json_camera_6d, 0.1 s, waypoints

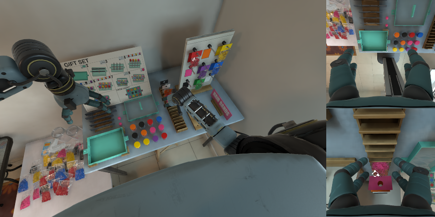R 49 -48 794, -16 3 99, -95 28 -16, 54, tips 19 -35 131, 19 35 131, -19 35 131, -19 -36 131. L -264 10 467, 0 50 87, 95 -28 16, 112, tips 19 66 131, 19 -66 131, -19 -66 131, -19 66 131. Base. Camera 722, 0 -50 -87
{"right": {"position": [0.049, -0.048, 0.794], "rotation": [0.281, 0.959, 0.022, -0.946, 0.281, -0.163], "gripper": 0.054, "thumb": [0.019, -0.035, 0.131], "index": [0.019, 0.035, 0.131], "middle": [-0.019, 0.035, 0.131], "ring": [-0.019, -0.036, 0.131]}, "left": {"position": [-0.264, 0.010, 0.467], "rotation": [-0.323, -0.819, 0.474, 0.946, -0.279, 0.162], "gripper": 0.112, "thumb": [0.019, 0.066, 0.131], "index": [0.019, -0.066, 0.131], "middle": [-0.019, -0.066, 0.131], "ring": [-0.019, 0.066, 0.131]}, "base": [0.000, 0.000, 0.000]}

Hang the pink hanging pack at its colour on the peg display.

{"right": {"position": [0.049, -0.047, 0.795], "rotation": [0.280, 0.960, 0.024, -0.946, 0.280, -0.164], "gripper": 0.049, "thumb": [0.019, -0.032, 0.131], "index": [0.019, 0.032, 0.131], "middle": [-0.019, 0.032, 0.131], "ring": [-0.019, -0.033, 0.131]}, "left": {"position": [-0.264, 0.010, 0.467], "rotation": [-0.323, -0.819, 0.474, 0.946, -0.279, 0.162], "gripper": 0.112, "thumb": [0.019, 0.066, 0.131], "index": [0.019, -0.066, 0.131], "middle": [-0.019, -0.066, 0.131], "ring": [-0.019, 0.066, 0.131]}, "base": [0.000, 0.000, 0.000]}
